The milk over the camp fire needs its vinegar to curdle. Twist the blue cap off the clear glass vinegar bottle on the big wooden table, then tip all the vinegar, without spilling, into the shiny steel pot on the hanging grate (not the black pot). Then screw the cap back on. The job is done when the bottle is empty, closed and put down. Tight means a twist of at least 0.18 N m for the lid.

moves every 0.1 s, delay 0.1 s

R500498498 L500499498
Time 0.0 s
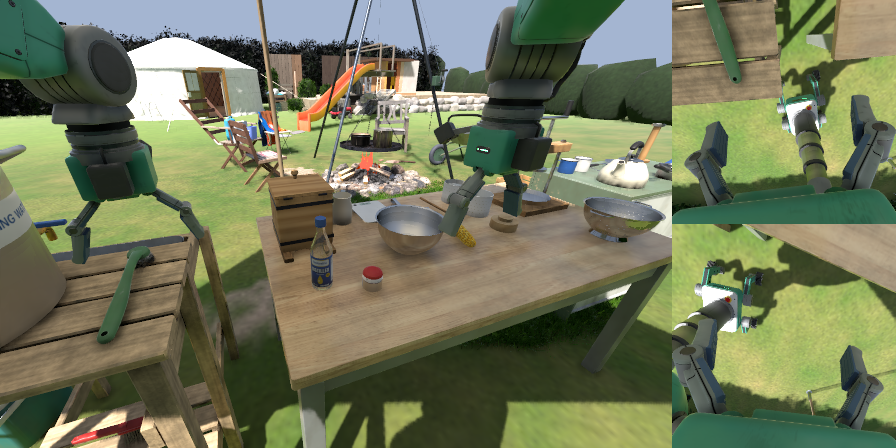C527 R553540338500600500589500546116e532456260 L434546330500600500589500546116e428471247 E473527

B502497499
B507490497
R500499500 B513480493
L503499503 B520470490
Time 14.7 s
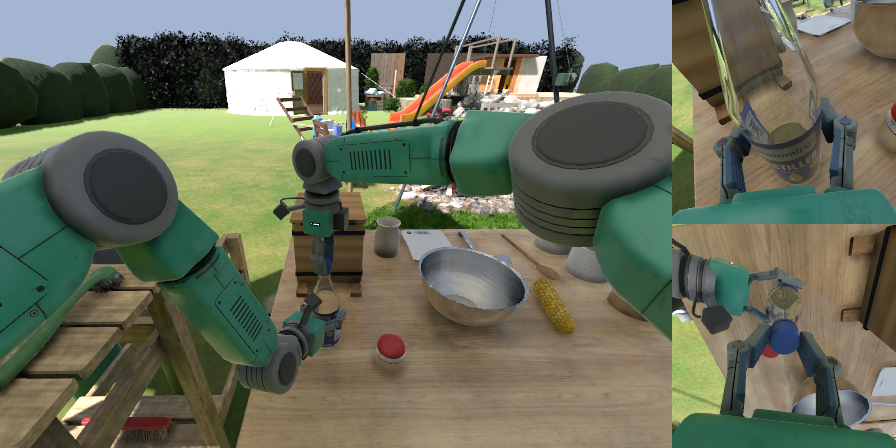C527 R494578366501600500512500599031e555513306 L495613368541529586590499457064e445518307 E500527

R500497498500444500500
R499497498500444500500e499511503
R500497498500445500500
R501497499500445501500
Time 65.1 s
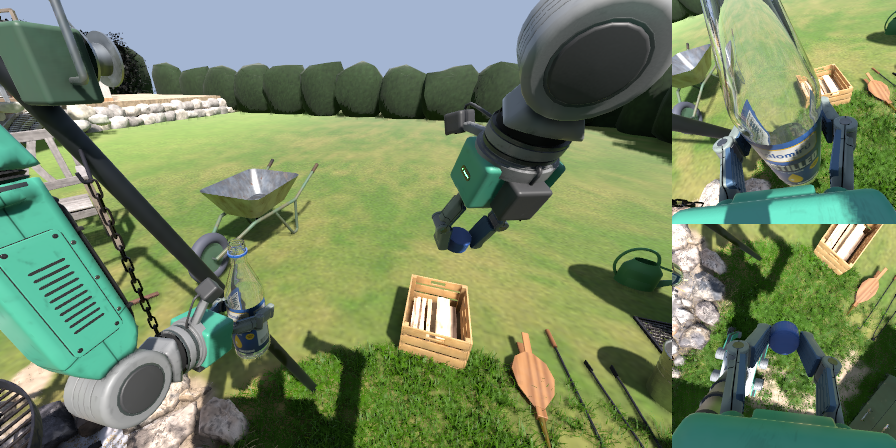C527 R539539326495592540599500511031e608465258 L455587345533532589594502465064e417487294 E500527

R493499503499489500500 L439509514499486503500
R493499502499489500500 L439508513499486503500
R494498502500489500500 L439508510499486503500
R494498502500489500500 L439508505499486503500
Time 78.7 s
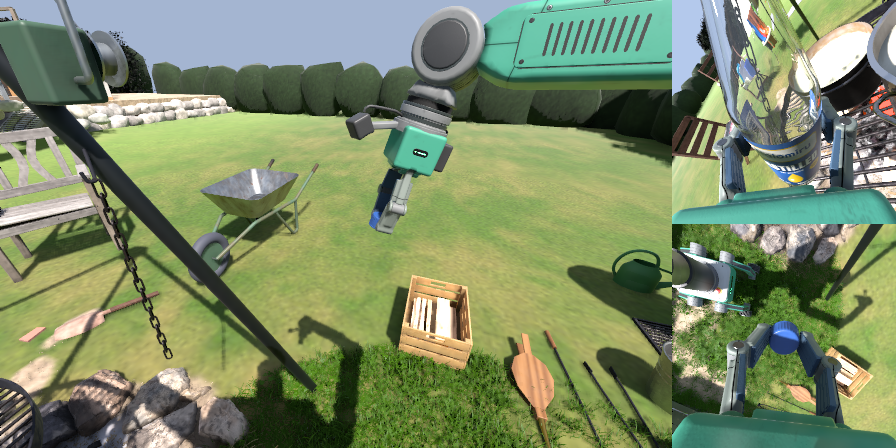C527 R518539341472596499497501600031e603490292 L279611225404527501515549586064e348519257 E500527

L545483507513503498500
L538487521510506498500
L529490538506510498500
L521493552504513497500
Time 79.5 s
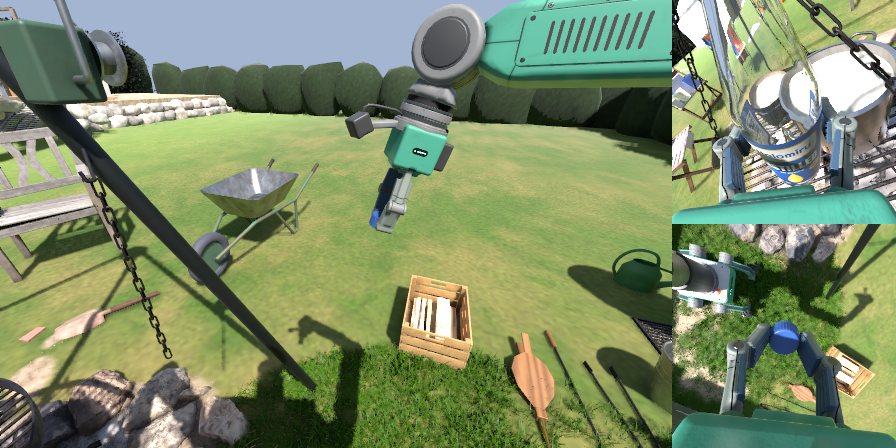C527 R518539340473596501503500600031e603489290 L303605264414534537547530583064e359506267 E500527

R509498494500512499500 L526494562501516497500
R511499493500515499500 L531494560501517498500e515491513
R512499493500517499500e505493492 L535494557502516498500
R511498492500518499500e504493492 L538493555502516497500
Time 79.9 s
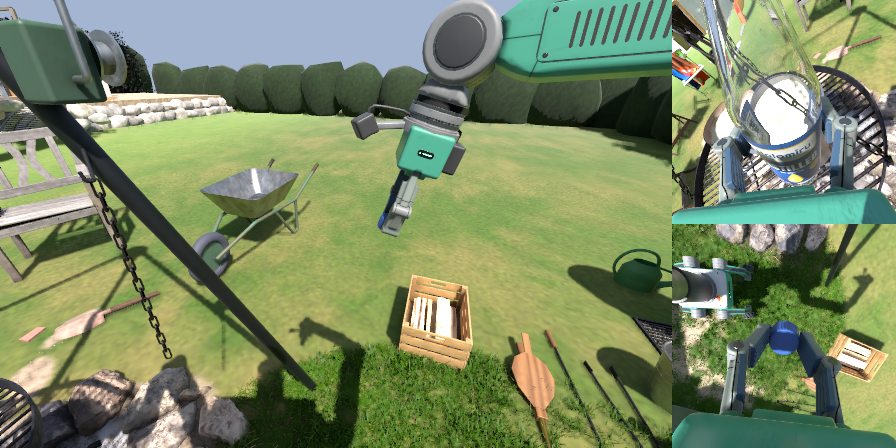C527 R522539337475597507526500597031e606485286 L316603290426536557566526570064e366501274 E500527

R511498492499518499500 L540493554501516497500
R511498492499518498500 L542493554501516497500
R511499492499517498500 L545493550502516497500
R511499492500517499500 L548492546502516497500
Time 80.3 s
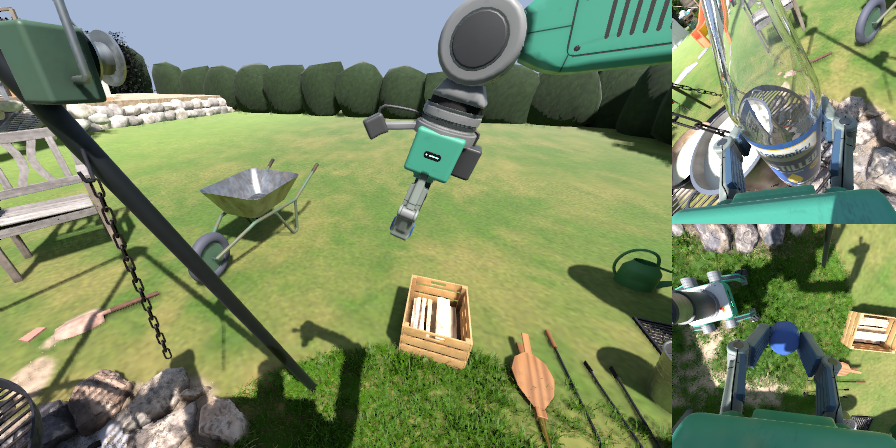C527 R526539334480597512550500586031e608481281 L334601313443538573582521553064e374497279 E500527

R511498492500518499500 L552492541501516497500
R511498492499518499500 L555491538501516497500
R511499492499517499500e498493493 L557491537502516497500
R511499492499517499500e499493493 L557491535502516497500
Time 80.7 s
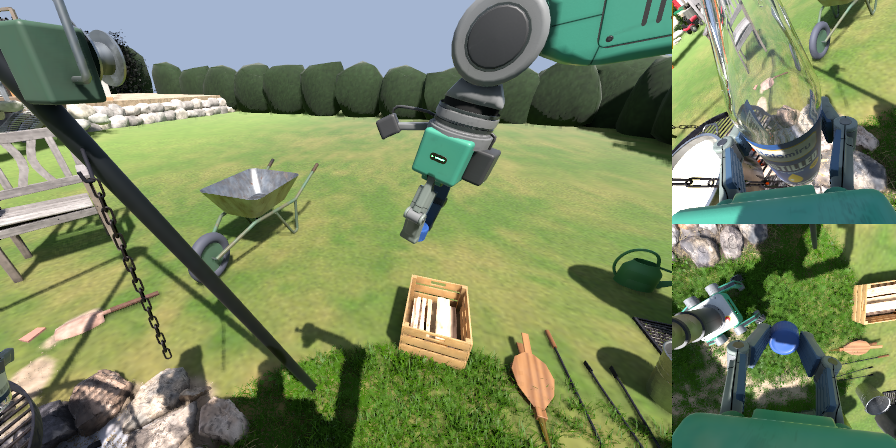C527 R530539332484598515569500572031e608476276 L354599328461538584592517535064e383493284 E500527

R512498492499518499500e498492492 L559491532501516497500
R511498491499518499500 L561490527501516496500
R511499492499517499500 L563489522502516496500
R511498492498517499500 L564489517502516497500
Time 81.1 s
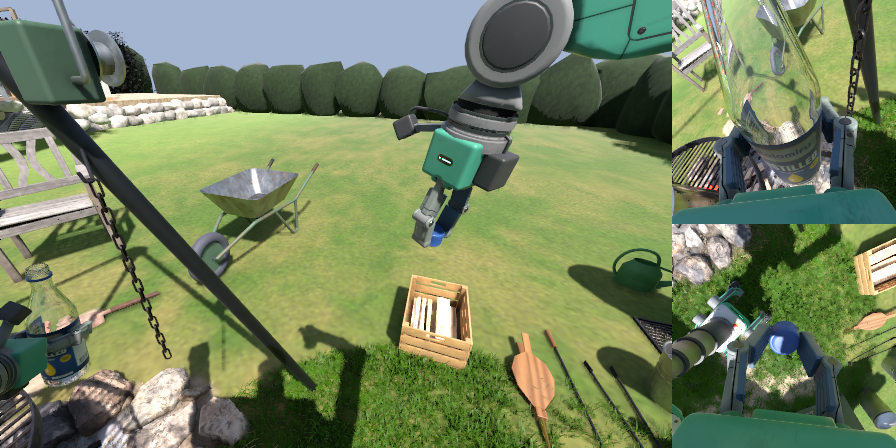C527 R535539329491598517587500549031e608472271 L383595342486538592599511510064e392490288 E500527

R511499492498517499500 L566489514502517497500
R511499492499517499500 L567489512501516497500
R511498492499518499500 L567489508501516497500
R511498491498518500500e498495494 L567488505502516497500
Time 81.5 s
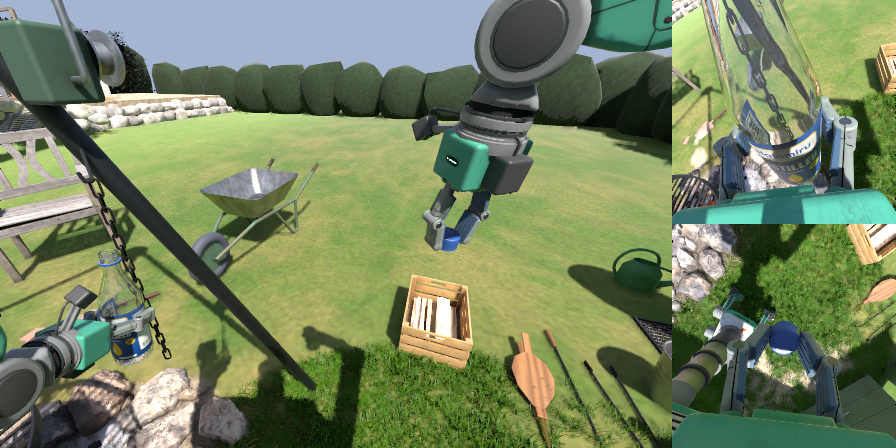C527 R538539326496599516596499527031e607468266 L408592347507537593599507490064e402488290 E500527

R510498492499517500500e499497495 L567488500502516497500
R510499493499515500500 L567488495501517497500
R508499494499512500500 L566487489501517496500
R506499495499509500500 L565486486502516496500
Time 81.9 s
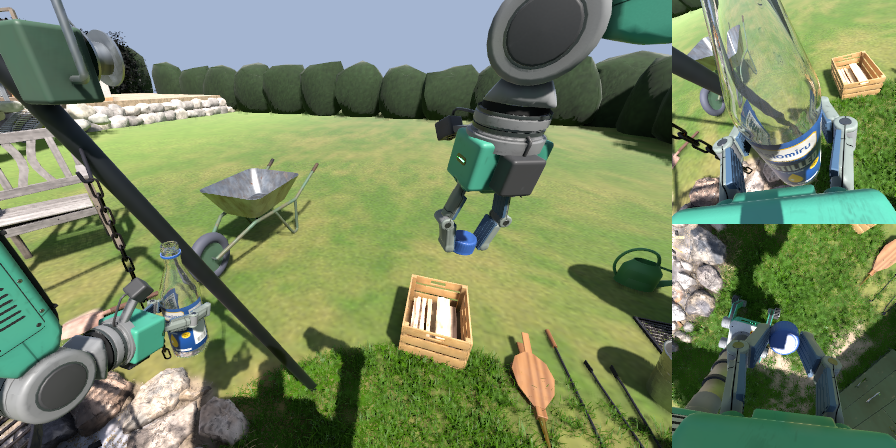C527 R542539324499599515600500505031e606466263 L437588345531534589594503466064e411485291 E500527

R503499496 L562487486502515497500
R502498498500502500500 L558488487502514497500
L546490489501512498500
L533492491501509498500
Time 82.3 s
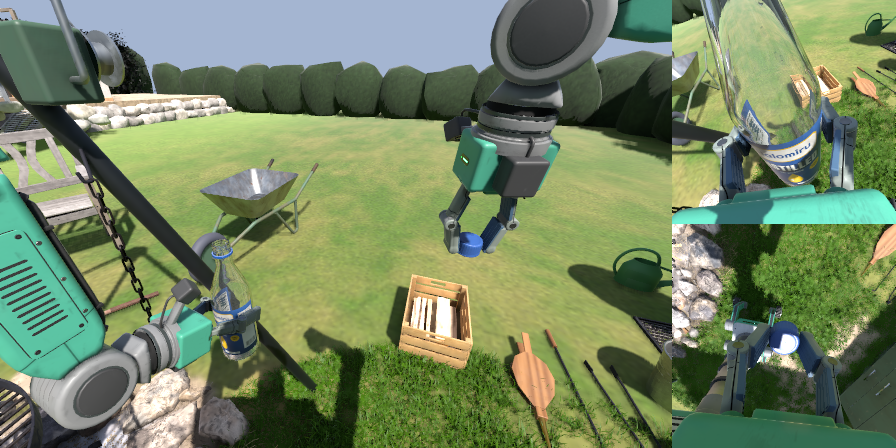C527 R542539323500599515600500500031e606466262 L461584340549531581585501448064e420484292 E500527

L518494495501505499500
R499499498 L507497497
L501497498500501500500
hold
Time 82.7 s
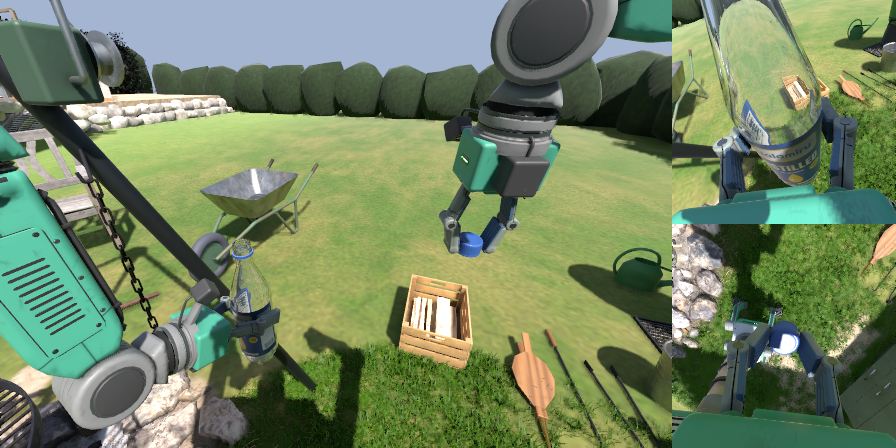C527 R542539323500599515600500500031e606466262 L466583339554530579583500444064e422483292 E500527

L499498499
hold
hold
hold
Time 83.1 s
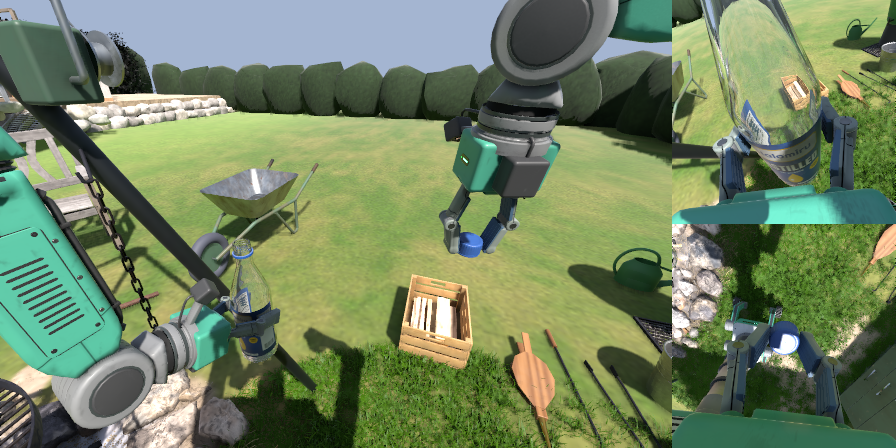C527 R542539323500599515600500500031e606466262 L466583339554530579583500444064e422483292 E500527

R499498499
R498498499
hold
hold
